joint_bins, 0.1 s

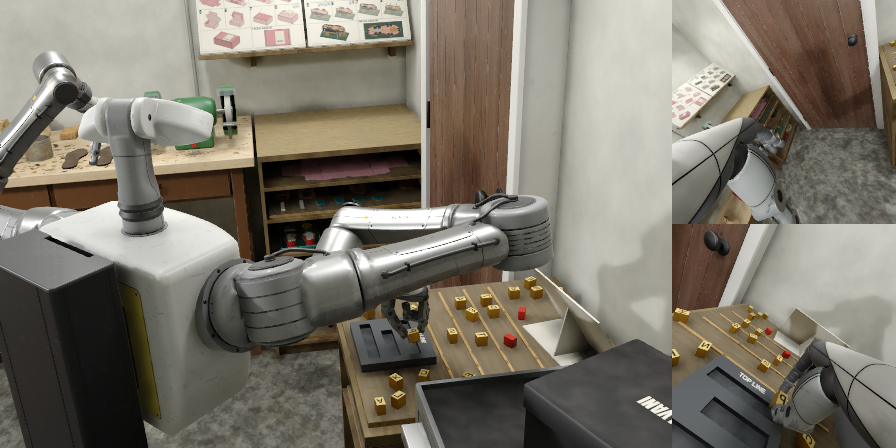R joints 84 51 -82 132 -125 114 -45, 480 -188 79, 14 -10 -99, 74 -65 17, 7, tips 16 35 134, 17 67 135, 7 48 68, -11 46 60. L joints -16 82 64 124 95 -100 25, 381 558 338, 0 0 -100, -100 0 0, 104, tips 9 10 133, 25 -112 135, 6 -113 135, -11 -113 131. Torso joints 685. Camera -527 -882 823, 70 60 -39, 64 -77 -5

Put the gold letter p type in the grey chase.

128 128 128 129 128 128 128 0 128 128 128 128 128 128 128 128 128 128 128 128 128 128 128 128 128 128 128 255 128 128 128 128 128 128 128 128 128 128 128 128 128
